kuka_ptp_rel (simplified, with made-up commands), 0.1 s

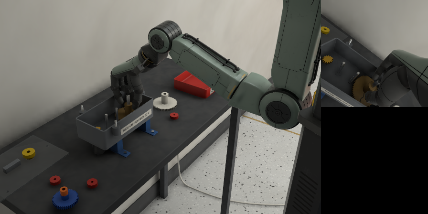R joints -27 -6 118 -2 -75 3, 476 217 904, 0 0 -100, 92 40 0, 21, tips 20 28 149, 20 84 150, 8 52 89, -13 48 80. Torso joints 735. Camera -471 643 1528, 74 -42 -53, -50 -87 0

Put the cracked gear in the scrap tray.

PTP_REL {A1 0.03, A2 0.01, A3 -0.22, A4 0.02, A5 0.20, A6 -0.02}
GRIP(13.2)
SET_thumb({thumb_x 0.0, thumb_y 2.0, thumb_z 0.0})
SET_index({index_x 0.0, index_y -1.0, index_z 0.0})
